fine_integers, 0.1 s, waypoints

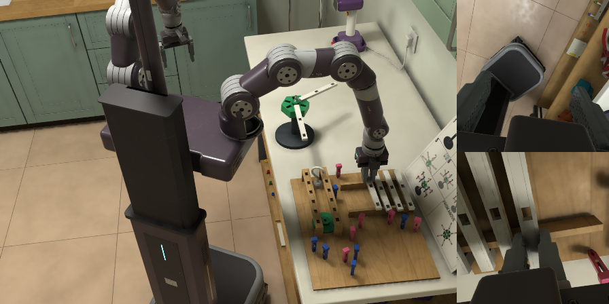R 250 -551 67, 0 0 -100, -46 89 0, 17. L 413 218 274, 0 0 -100, 64 -77 0, 94. Base. Camera -1031 -707 1363, 65 34 -68, 40 -91 -7
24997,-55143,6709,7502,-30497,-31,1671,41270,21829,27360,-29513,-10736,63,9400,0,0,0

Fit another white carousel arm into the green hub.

25499,-53827,9648,8823,-30134,-50,0,41228,21897,27337,-29570,-10642,-17,9400,43,-23,4
